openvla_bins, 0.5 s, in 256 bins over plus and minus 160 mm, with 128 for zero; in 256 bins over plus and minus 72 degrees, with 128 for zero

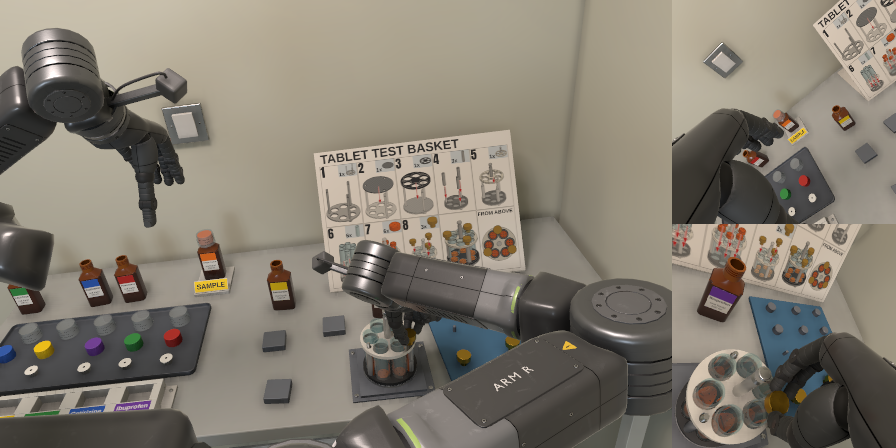R 117 176 876, 11 85 52, 56 -48 67, 16, tips 13 32 124, 24 63 125, 6 64 124, -9 40 61, -21 40 55. L -235 -38 727, 12 85 51, -2 52 -85, 96, tips 15 12 123, 21 -106 124, 4 -106 125, -13 -107 122, -28 -104 102. Base. Camera 721, -11 -85 -51

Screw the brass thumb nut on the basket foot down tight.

128 128 128 134 172 154 4 129 125 129 128 130 128 128 130 129 128 128 127 128 129 126 128 128 129 128 128 128 255 128 128 128 128 128 128 128 128 128 128 128 128 128 128 128 128 128 128
